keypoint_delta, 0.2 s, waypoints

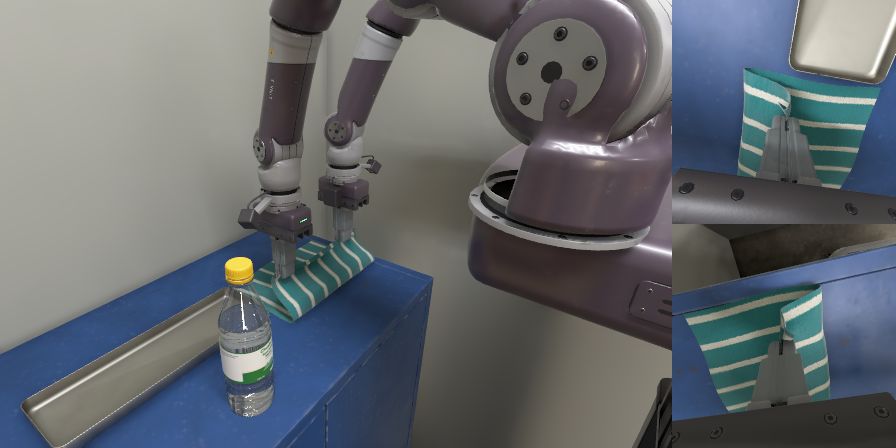R 21 382 770, 1 100 -1, 80 -1 -60, 2. L -85 383 628, 1 100 -1, -80 2 60, 2. Base. Camera 456, 1 42 91, 100 -2 0

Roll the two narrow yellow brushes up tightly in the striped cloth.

R490532507502500499495500504 L490532507502500499495500504 B500500500
